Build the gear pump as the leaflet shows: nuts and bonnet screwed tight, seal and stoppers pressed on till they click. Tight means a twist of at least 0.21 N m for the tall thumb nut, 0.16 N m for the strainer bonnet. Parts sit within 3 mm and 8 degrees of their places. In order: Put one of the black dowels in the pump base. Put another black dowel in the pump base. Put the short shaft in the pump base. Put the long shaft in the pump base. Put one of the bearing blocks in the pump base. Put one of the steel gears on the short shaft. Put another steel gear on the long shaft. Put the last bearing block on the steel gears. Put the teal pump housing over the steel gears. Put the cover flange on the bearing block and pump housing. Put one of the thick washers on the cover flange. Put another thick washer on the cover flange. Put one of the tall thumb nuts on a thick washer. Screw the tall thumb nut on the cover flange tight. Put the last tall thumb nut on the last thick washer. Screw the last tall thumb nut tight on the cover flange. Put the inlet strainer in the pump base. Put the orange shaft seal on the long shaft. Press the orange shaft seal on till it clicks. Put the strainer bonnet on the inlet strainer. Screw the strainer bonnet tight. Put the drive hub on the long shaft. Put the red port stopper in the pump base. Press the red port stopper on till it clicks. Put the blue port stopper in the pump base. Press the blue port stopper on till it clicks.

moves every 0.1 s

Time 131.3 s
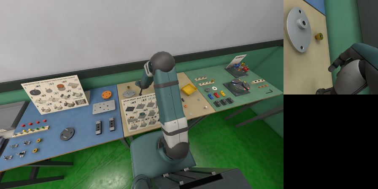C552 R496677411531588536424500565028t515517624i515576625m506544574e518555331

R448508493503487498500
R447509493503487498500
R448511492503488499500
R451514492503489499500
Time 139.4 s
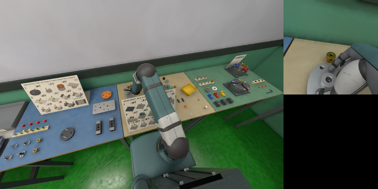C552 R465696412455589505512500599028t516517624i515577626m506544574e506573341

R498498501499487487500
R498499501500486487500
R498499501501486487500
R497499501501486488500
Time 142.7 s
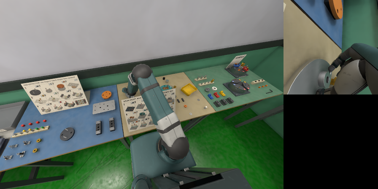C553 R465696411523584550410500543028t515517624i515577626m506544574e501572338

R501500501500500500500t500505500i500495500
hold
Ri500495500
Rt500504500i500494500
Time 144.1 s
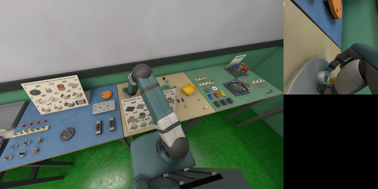C552 R465695411523584550410499543014t515525624i520565625m506544570e501572338

Rm500500497
hold
Rt504531488m500500497
R501501500499501500500
R501500501496504502500t505531488m500500497
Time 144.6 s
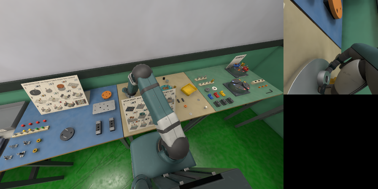C552 R465696411523584549410499543014t515525624i520565625m506544565e501572338

R502500502492507503500
R503500504490510505500
R503500504489513507500m500501499
R504500504488514507500
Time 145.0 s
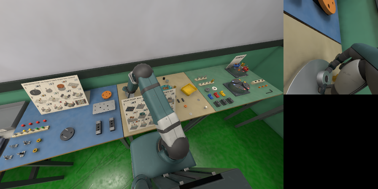C552 R465695411522591534417499556014t515525624i520565625m506544563e502572338

R504500504489514507500t507532488
R505500504491515508500
R505500504491515508500
R505500504492516508500
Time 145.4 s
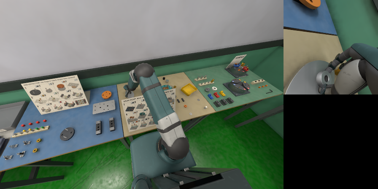C552 R466695412516597516432500573014t514526624i520565625m506545563e503572339

R505500503493516509500t509532488
R505500502493516509500
R505500501494516509500
R505500501495516509500
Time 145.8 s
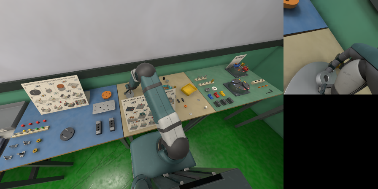C553 R468696412505600503451500587014t515526624i520565625m506545563e505572340

R505500501495516510500
R505500500496516510500
R505500500497515510500t509532487i500470487
R504500499497515511500
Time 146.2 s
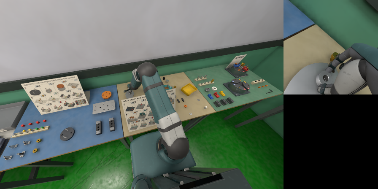C553 R469696412490599497473500596014t516525624i520565625m506545563e506572340

R504500499498515511500
R505500499498515511500t505531488i503471488
R505500499499515512500
R504500498500515513500t499531489
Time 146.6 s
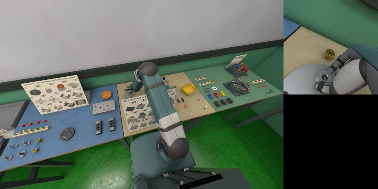C553 R470696412472596499496500600014t524526624i516565625m506545563e508571341

R503500497500514513500
R503501497500513513500
R503501497501513513500t499531488
R503501497502511512500
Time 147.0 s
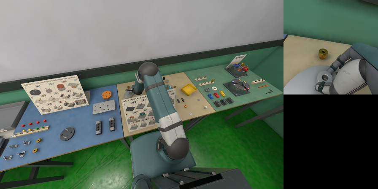C553 R471696411454588508517500599014t522526624i516566625m506545563e508572341

R502501498502508510500
R501500499501505506500
R500500499
Rt500531488
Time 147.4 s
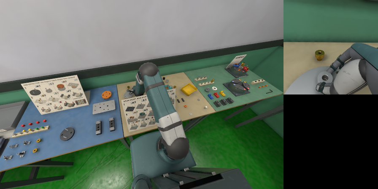C553 R471696411447583514525500597014t520526624i516566625m506545563e508573342

hold
hold
hold
hold
R498499500
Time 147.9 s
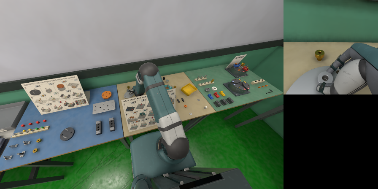C553 R471696411447584514524500597014t519526624i516566625m506545563e508573342

hold
hold
Rt500530488
hold
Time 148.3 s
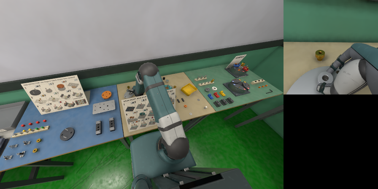C553 R471696411447584513524500597014t518526624i516566625m506545563e508573342

Rt500516495i502484495
Rt501500500i500500501
Rt501498500i500502500
Rt501496500i500504500
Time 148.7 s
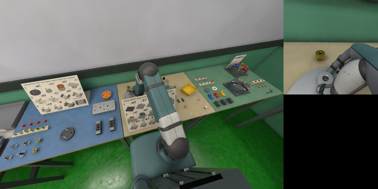C552 R471696411447583513524500597017t518524624i516568626m506545563e508573342

Rt500490499i500510499m500499503
Rt498478499i500524499m500499506
Rt498471500i500531500
Rt498474499i500524499m500500506
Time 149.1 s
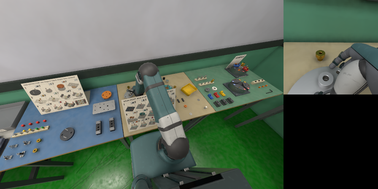C552 R471696411447583513524500597049t517504624i516592626m506544568e508573342

Ri500514498m500500506
Rt499493499
hold
hold
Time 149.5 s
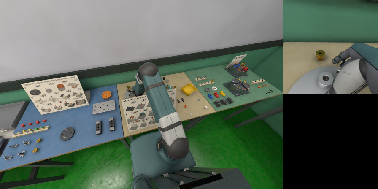C553 R471696411447583513524500597071t515487623i516604624m506543574e508573342

hold
hold
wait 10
R500495500
R500486500
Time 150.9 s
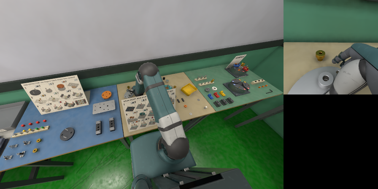C553 R471695411447583513524500597071t515487623i516604624m506544574e508572342

R500483499499498497500
R498487500499494493500
R497493500498491490500
R496496500498488488500
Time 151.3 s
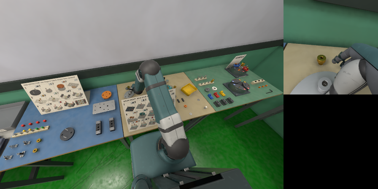C553 R471690410453588508517500599071t515487623i516604624m506544574e509567339

R496497500499487487500
R496498500499486487500
R496499500500486487500
R496499500501485488500
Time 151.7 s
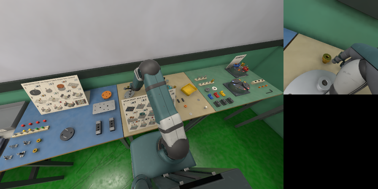C553 R470689410471596499496500600071t515487623i516604624m506544574e508566338

R496499499502485488500
R497500499502485489500
R497500499502485489500
R496501498503485490500
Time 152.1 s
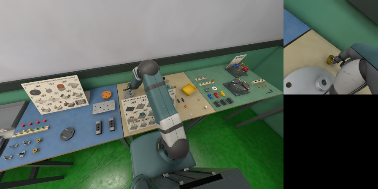C553 R469689409489599497473500596071t515487623i516604624m506544574e507566337

R496501498504485490500
R497501498504485490500
R497501498505485490500
R497501498506485491500
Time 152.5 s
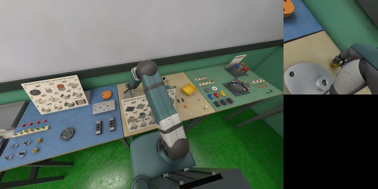C553 R468690409504600503451499587071t515487623i516604624m506544574e506567337

R497502498506485491500
R497502497507485491500
R497503498507486492500
R497504498506489494500
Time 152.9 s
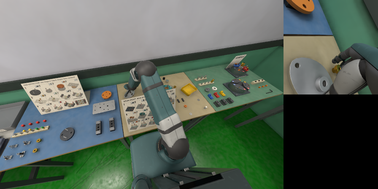C552 R467691409515598516432499574071t515487623i516604624m506544574e504567336

R498504499504492496500
hold
hold
R500500499500500500500
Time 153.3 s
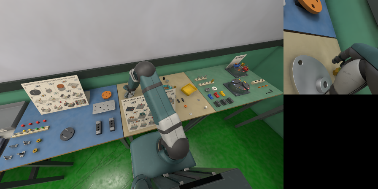C553 R467692408518596520427499569071t515487623i516604624m506544574e504568336

hold
R500502499
R501506499501499499500
R501512499
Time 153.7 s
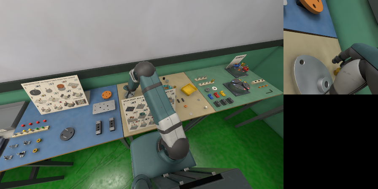C552 R467693408518596521427499568071t515487623i516604624m506544574e503568337

R500518499
R500516500
R500508500500500500500
hold
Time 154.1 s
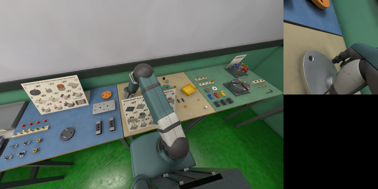C553 R467699408518596521427499568071t515487623i516604624m506544574e502572339

hold
Rt500507502i500494501
hold
R500500500t500507501i500495500
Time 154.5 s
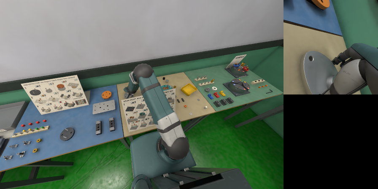C553 R467699408518596521426499568064t515492624i516598626m506544574e502572339

Rt500503500i500504499
Rt500509502i500495501m500500499
Rt500520504i500484502m500500497
Rt501527504i501474503
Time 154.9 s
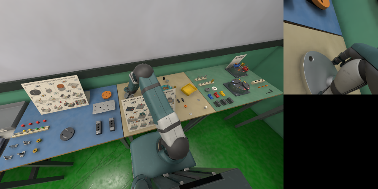C552 R467699408518596521427499568060t515495625i516597626m506544573e502572339

Rt501526503m500500497
Rt501527502i501475502m500500497
Rt500526502m500500497
Rm500500497
Rm500500497
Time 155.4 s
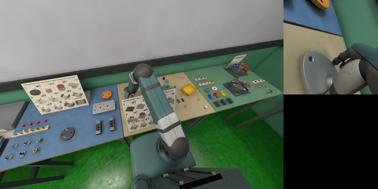C552 R467699408518596521427499568059t515496625i516596627m506544567e502572339

hold
R500501500501498499500m500500497
R500501500503495497500
R500501500503495497500
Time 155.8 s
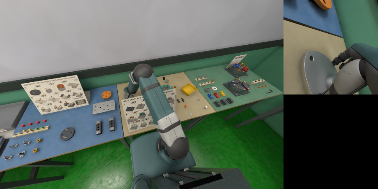C552 R467699408519595525424499565059t515496625i515596627m506544564e502573339

Ri501475502m500501498
hold
hold
R500495500
R502488500
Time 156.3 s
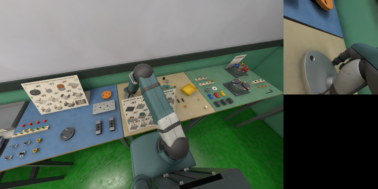C553 R467698408520595526423499564059t515496625i515596627m506545562e502572338

R513477502500502500500
R527468503500504500500
R540467505500507500500
R548471506500509500500
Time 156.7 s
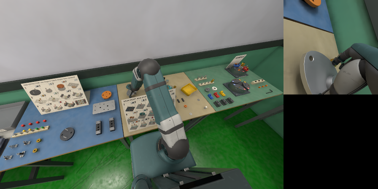C553 R478687409522594525427499569059t515496625i516596627m506545562e509562335

R551476507500509500500
R553479507500510500500
R555480508500510500500
R557481508500510499500
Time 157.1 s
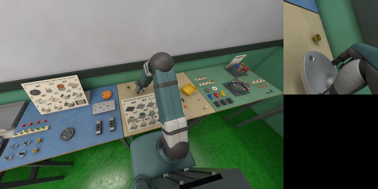C553 R500678412525594521438498579059t515496625i516596627m506545562e521554332

R557483507500511499500
R557484507500511500500
R557485508500511500500
R558487508500511499500
